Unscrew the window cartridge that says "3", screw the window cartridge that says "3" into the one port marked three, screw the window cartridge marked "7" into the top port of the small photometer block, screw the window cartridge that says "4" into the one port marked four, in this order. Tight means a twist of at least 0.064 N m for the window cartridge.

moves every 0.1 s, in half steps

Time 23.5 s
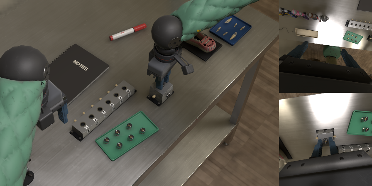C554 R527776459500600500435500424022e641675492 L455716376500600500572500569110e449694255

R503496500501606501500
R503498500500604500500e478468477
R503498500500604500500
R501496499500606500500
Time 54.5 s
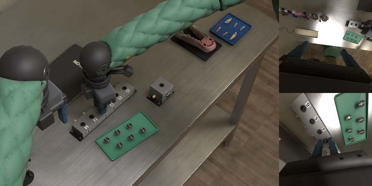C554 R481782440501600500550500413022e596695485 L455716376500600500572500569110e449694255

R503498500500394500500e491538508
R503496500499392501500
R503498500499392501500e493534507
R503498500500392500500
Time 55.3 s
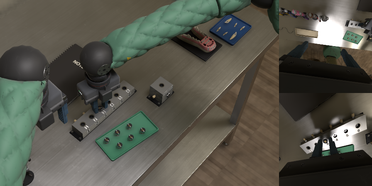C554 R481782440500600500582500557022e597707489 L455717376500600500572500569110e449694255

R503496500500392500500
R503496500500392500500e490526501
R503498500500398500478
R503496500500436500500
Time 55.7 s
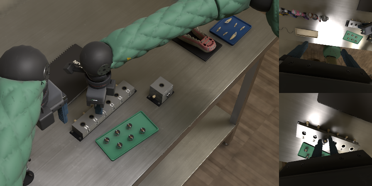C554 R481782440500600500505500600022e597711490 L455716376500600500572500569110e449694255

R503498500
hold
hold
hold
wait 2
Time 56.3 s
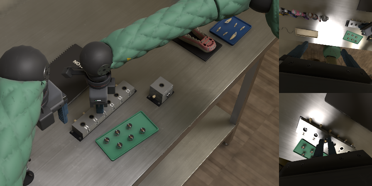C554 R481782440501600500497500600015e597712490 L455716376500600500572500569110e449694255

R503498500501546501500
R503498500501592501500e490492493
R503498500500606500500
R503498500500610500500e488486490
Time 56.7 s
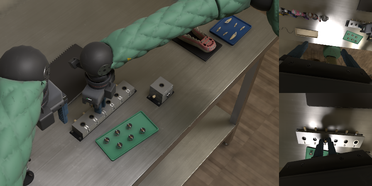C554 R481782440500600500549500587015e597710490 L455716376500600500572500569110e449694255

R503498500500608500500
R503498500500608500500
R503498500500608500500e489482488
R503498500500608500500
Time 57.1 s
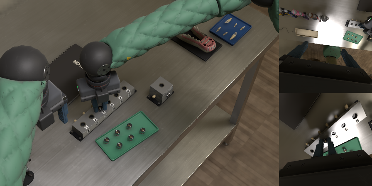C554 R481782440500600499598500522015e597704488 L455717376500600500572500569110e449694255

R504498502503608500500
R504498502501608499500
R504498502500610500500e488480487
R504498502500608500500
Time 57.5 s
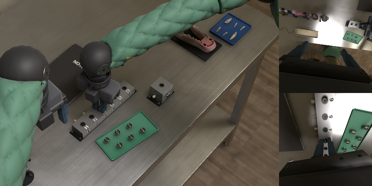C554 R481782440500600499582500442015e596699487 L455716376500600500572500569110e449694255

R504498502501606499500
R504498502501608499500e485476481
R504498502500608500500
R504498502501610499500
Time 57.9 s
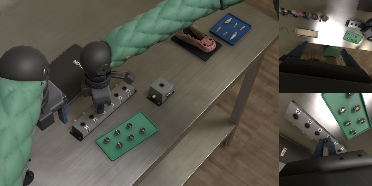C554 R481782440500600499524499403015e596692484 L455717376500600500572500569110e449694255

R506498500501608499500e482474478
R506498500501610499500
R506498500501608499500e481472474
R506498500501608499500
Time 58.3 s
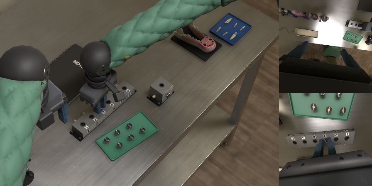C554 R481782440500600500436500423015e595684480 L455717376500600500572500569110e449694255

R504498499500610500500
R504498499500608500500e478468468
R504498499500608497500
R504498499500610497500
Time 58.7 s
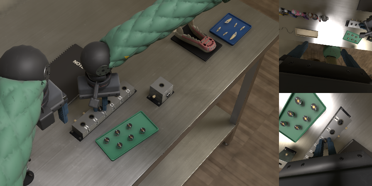C554 R481782440499600500401499486015e593675473 L455716376500600500572500569110e449694255

R504498499500608500500
R503498500500598500510e476468460
R503498500501560499507
R503498500501522499500
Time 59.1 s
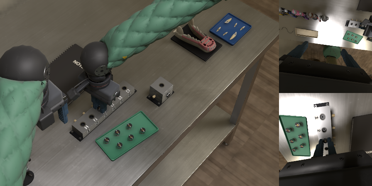C554 R481782440500600500420500560020e591666465 L455716376500600500572500569110e449694255

hold
R504494502500492500500
R504490499500456500500
R503486497500416500500
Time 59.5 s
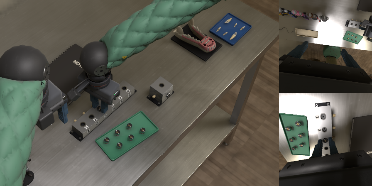C554 R481782440500600500417500555022e591667467 L455717376500600500572500569110e449694255

R501488499499400501500
R501490501499398501487
R501494501500396500500
R503498500501398501500e494550525
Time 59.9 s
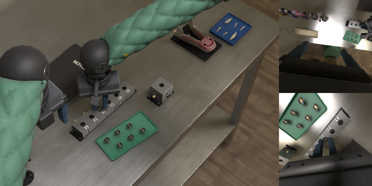C554 R481780440500600500402500483019e594677475 L455716376500600500572500569110e449694255

R504498499501396501500
R503496500500396500500
R503498500500396500500
R503498500500396500500e491546517
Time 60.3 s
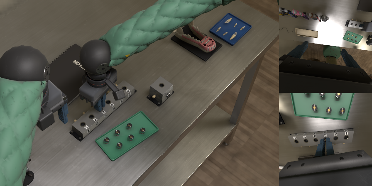C554 R481780440500600500453500412007e595686481 L455716376500600500572500569110e449694255

R503498500500398500500
R501498499500394500500
R503498500500398500500e491542511
R504498499500396500500
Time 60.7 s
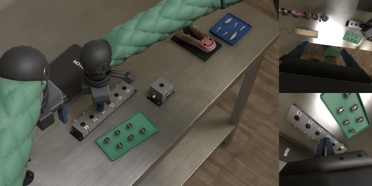C554 R481780440500600500529500404007e596693484 L455717376500600500572500569110e449694255

R501498499499394501500
R503498500499398499500e491538508
R503498500500396500500
R501496499500398500500
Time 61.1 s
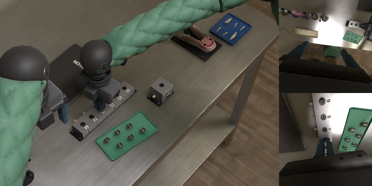C554 R481780440500600500589500454007e597699487 L455716376500600500572500569110e449694255

R503498500500396500500e491532505
R503498500500398500500
R504498499500394500500
R503498500500394500500e490534504
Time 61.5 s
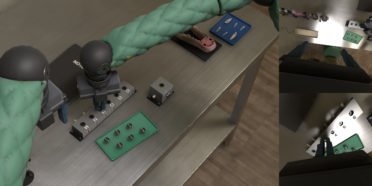C554 R481780440500600500595500532007e597705489 L455716376500600500572500569110e449694255

R501498501500398500500
R503498500500398500500
R503498500500396500500e490528501
R503498500500396500500
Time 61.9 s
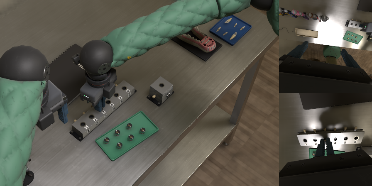C554 R481780440500600500543500590007e597710490 L455716376500600500572500569110e449694255

R503496497500398500500
R503498500500406500500e490522498
R503498500500440500500
R503496500
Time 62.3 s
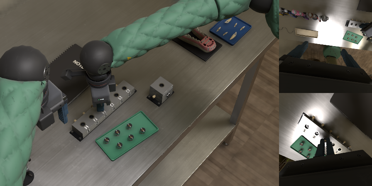C554 R481781440500600500483500599007e597713491 L455717376500600500572500569110e449694255

hold
hold
R503504500
R501508499500508500500
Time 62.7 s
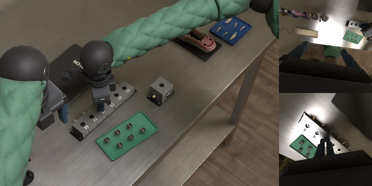C554 R481781440500600500479500598007e597713491 L455716376500600500572500569110e449694255

R501508499500546500500
R501512499500586500500
R503512500500604500500e488496493
R503512500500608500500e490492493
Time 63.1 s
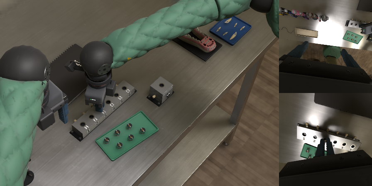C554 R481781440500600500532500595007e597711490 L455716376500600500572500569110e449694255

R503512500500610500500e490494493
R501512501500610500500e492496494
R501512501500610500500e490492493
R501514501500608500500e490494493
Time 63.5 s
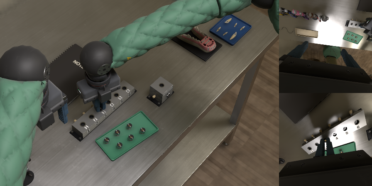C554 R481781440500600500587500549007e596706489 L455716376500600500572500569110e449694255

R501514501500606500500e489492491
R503514500500610500500
R503514500500610500500
R503514500500610500500
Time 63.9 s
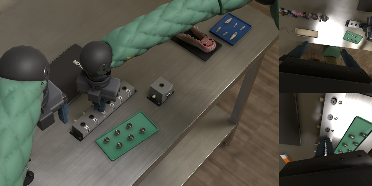C554 R481781440500600500592500461007e596702488 L455717376500600500572500569110e449694255

R504514502500608500500e485486487
R504514502501610499500e485480484
R504514502501610499500e484486485
R504514502500608500500e485488487
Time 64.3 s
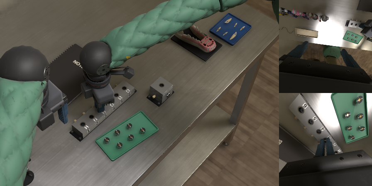C554 R481781440500600500533500406007e596696485 L455716376500600500572500569110e449694255

R504516502500608500500e485484484
R503516500500608500500e484482482
R504516499500608500500e482482481
R504516499500610500500e481482480
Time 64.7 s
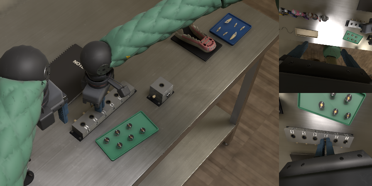C554 R481781440499600500454500411007e595688482 L455716376500600500573500569110e449694255

R504516499499608499500e481482480
R504516499499608499500
R504516496500608500500
R504516496500610500500
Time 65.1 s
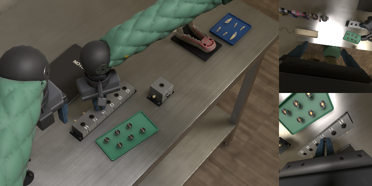C554 R481781440500600500404500472008e594680477 L455717376500600500572500569110e449694255

R504518496499612499500e476474468
R504518496499610499500
R503518497500610500500
R503516497500604500500
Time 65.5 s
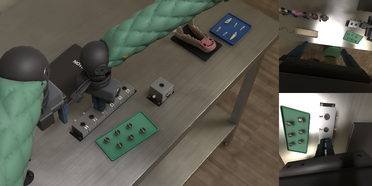C554 R481781440500600500414500551008e592671470 L455716376500600500572500569110e449694255

R504508499500566500500
R503496500500522500521
R503486500
R503478500
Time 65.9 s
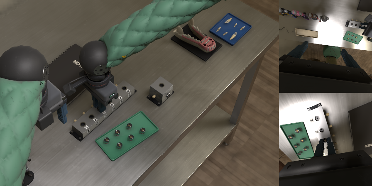C554 R481781440500600500432500573024e591667467 L454717376500600499572500569110e449694255

R504478499
R506486497
R504494499
hold
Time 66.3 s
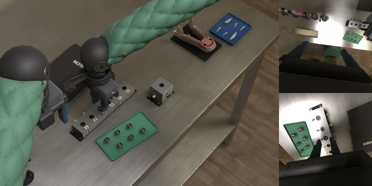C554 R481778440500600500432500573028e592665466 L455716376500600500573500569110e449694255

hold
hold
R501496499500458500500
R504494499500416500500
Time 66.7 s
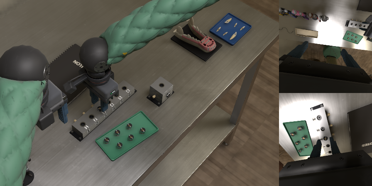C554 R481778440500600500423500564028e593667468 L455716376500600500573500569110e449694255

R506496500499400501500
R506496497499400501500
R509496495500398500500e496550528
R510496493500400500500e496544523
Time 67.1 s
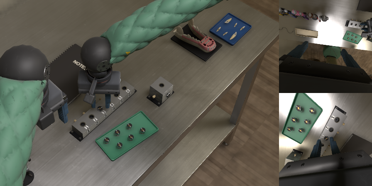C554 R482777440500600500400500501028e595676476 L455716376500600500572500569110e449694255

R511496495500402500500e498544524
R514498495500400500500e499546525
R514498492499398501500e499546523
R517498492500402500500
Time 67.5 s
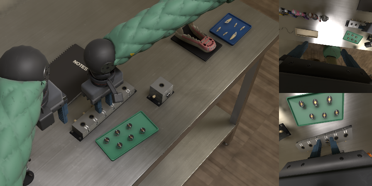C554 R485777438500600500434500425028e598683481 L455716376500600500572500569110e449694255

R517498489500398500500
R517500489500400500500
R517500492499398501500e501540518
R517500492499400501500e500534514
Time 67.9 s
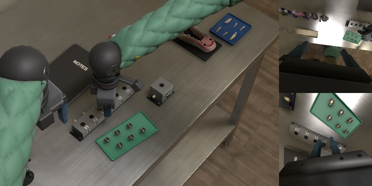C554 R488777436500600500505500400028e600690486 L455716376500600500572500569110e449694255

R514498492500398500500
R513500493500398500500
R513500493500398500500
R513500493500398500500e495534510
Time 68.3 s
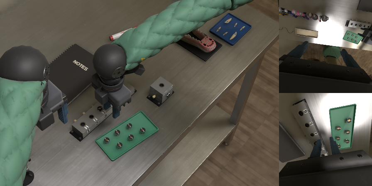C554 R490778434500600500574500432028e602697489 L455716376500600500572500569110e449694255

R511498495500398500500e497530508
R509498495500400500500e493532507
R509500495500400500500e493534507
R507500496500400500500e496532507
